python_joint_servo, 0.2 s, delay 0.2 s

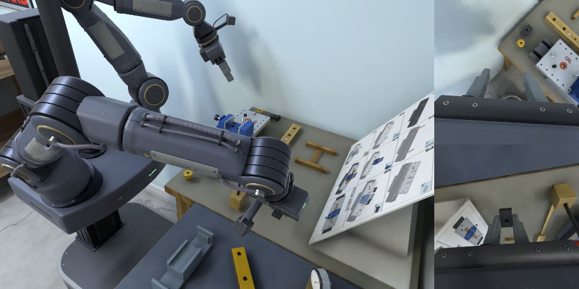R joints -12 53 5 50 5 72 -73, 629 -7 69, 4 49 -87, -100 8 0, 19. L joints 64 -43 25 127 5 50 -6, 272 369 150, 39 31 -86, 62 -78 0, 58. Torso joints 406. Base. Camera 729 -433 547, -42 68 -60, 84 54 2
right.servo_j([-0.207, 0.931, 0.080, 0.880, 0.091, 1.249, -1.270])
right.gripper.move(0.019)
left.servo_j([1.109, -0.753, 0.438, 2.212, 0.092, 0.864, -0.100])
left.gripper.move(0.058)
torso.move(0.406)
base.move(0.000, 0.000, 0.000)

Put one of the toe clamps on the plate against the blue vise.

right.servo_j([-0.321, 0.823, 0.071, 0.800, 0.051, 1.443, -1.149])
right.gripper.move(0.000)
